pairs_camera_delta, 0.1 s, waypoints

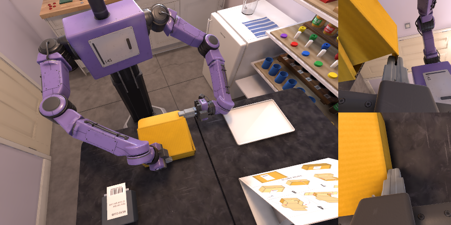R -4 208 683, 48 36 80, 23 83 -51, 0. L 56 11 724, -97 23 -5, -15 -79 -59, 2. Base. Camera 760, -7 -51 -85

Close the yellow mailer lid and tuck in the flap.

R: position x=+1 y=+0 z=+0 rotation rx=+0.1 ry=+0.0 rz=+0.0 | L: position x=+1 y=-4 z=-29 rotation rx=+10.3 ry=-2.4 rz=+0.6 grip=+28 | base forward=+0 left=+0 turn_left=+0.0
